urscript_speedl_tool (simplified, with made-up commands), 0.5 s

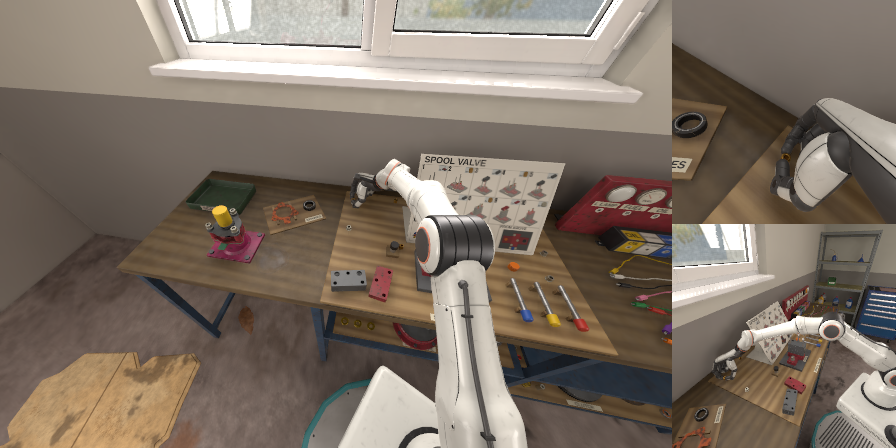R 73 660 755, -36 93 -1, -8 -2 100, 1, tips 25 50 154, 26 81 156, 9 64 89, -14 60 80, -31 59 73. Base. Camera 687, 0 73 68, 100 0 0

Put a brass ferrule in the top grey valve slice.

speedl(in_tool([-0.025, -0.156, -0.123, 0.05, 0.00, -0.13]), a=5)
rq_move(255)
set_thumb([0.000, 0.000, 0.000])
set_index([0.000, 0.000, 0.000])
set_middle([0.000, 0.000, 0.000])
set_ring([0.000, 0.000, 0.000])
set_little([0.000, 0.000, 0.000])
set_base([0.000, 0.000, 0.000])
